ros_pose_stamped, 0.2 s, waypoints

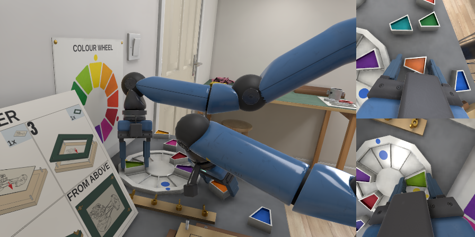R 655 -261 832, -8 30 -95, 97 26 0, 55. L 417 -194 827, -41 -46 -79, -74 67 0, 70. Base. Camera 545 393 1182, -1 -95 -30, -100 -2 7
right_pose: {position: {x: 0.6552, y: -0.2614, z: 0.8316}, orientation: {x: -0.603, y: -0.783, z: -0.095, w: 0.122}}
right_gripper: {position: 0.0552}
left_pose: {position: {x: 0.4167, y: -0.1937, z: 0.8270}, orientation: {x: 0.384, y: -0.864, z: 0.131, w: 0.297}}
left_gripper: {position: 0.0702}
base: {forward: 0.0000, left: 0.0000, turn_left: 0.000}

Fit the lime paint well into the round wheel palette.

right_pose: {position: {x: 0.6554, y: -0.2615, z: 0.8302}, orientation: {x: -0.603, y: -0.783, z: -0.095, w: 0.122}}
right_gripper: {position: 0.0702}
left_pose: {position: {x: 0.4172, y: -0.1938, z: 0.8270}, orientation: {x: 0.379, y: -0.866, z: 0.134, w: 0.297}}
left_gripper: {position: 0.0441}
